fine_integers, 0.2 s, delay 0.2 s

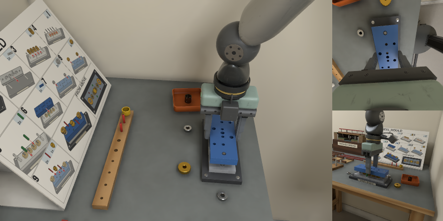R 465 -174 55, 0 0 -100, -100 0 0, 56. Base. Camera 546 321 532, 7 -76 -64, -100 -9 0
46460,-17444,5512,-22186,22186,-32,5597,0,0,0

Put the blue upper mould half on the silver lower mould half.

46494,-17408,4761,-22183,22173,-35,4556,1,-10,0
